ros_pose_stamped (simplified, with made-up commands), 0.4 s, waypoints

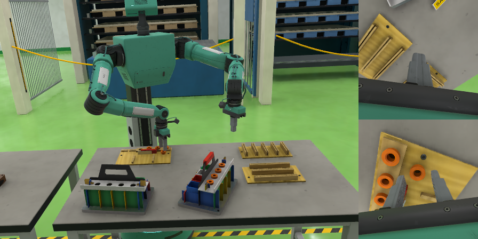R 372 -75 52, 0 0 -100, 100 -1 0, 44. L 741 135 231, -1 -2 -100, -100 -7 1, 0. Base. Camera 1870 -775 815, -83 45 -34, 49 87 -5
right_pose: {position: {x: 0.3724, y: -0.0747, z: 0.0519}, orientation: {x: 0.709, y: 0.705, z: -0.002, w: 0.002}}
right_gripper: {position: 0.0436}
left_pose: {position: {x: 0.7406, y: 0.1353, z: 0.2307}, orientation: {x: 0.731, y: -0.683, z: 0.005, w: 0.009}}
left_gripper: {position: 0.0000}
base: {forward: 0.0000, left: 0.0000, turn_left: 0.000}

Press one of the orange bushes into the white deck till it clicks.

right_pose: {position: {x: 0.3715, y: -0.0743, z: 0.0306}, orientation: {x: 0.709, y: 0.705, z: -0.001, w: 0.001}}
left_pose: {position: {x: 0.7407, y: 0.1350, z: 0.2308}, orientation: {x: 0.731, y: -0.683, z: 0.005, w: 0.009}}
base: {forward: -0.0002, left: 0.0000, turn_left: 0.001}
